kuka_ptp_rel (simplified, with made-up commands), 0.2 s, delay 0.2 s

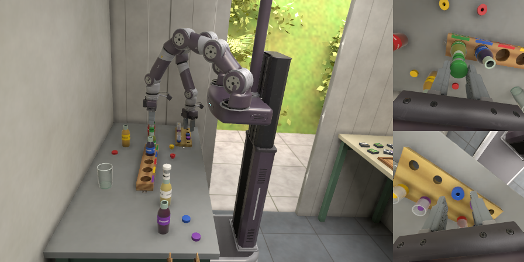R joints 32 45 50 109 -1 -23 -76, 217 -287 66, -1 1 -100, -70 71 1, 44. L joints -34 47 20 81 0 32 34, 431 -63 190, 0 0 -100, 1 100 0, 32. Torso joints 827. Base. Camera 334 1348 744, -9 -92 -39, -99 7 8

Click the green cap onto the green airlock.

R: PTP_REL {A1 0.09, A2 3.36, A3 0.57, A4 -3.10, A5 0.00, A6 -0.92, A7 -0.09}
L: PTP_REL {A1 -0.02, A2 -1.73, A3 -0.08, A4 1.12, A5 -0.03, A6 0.61, A7 0.05}
L: GRIP(22.1)
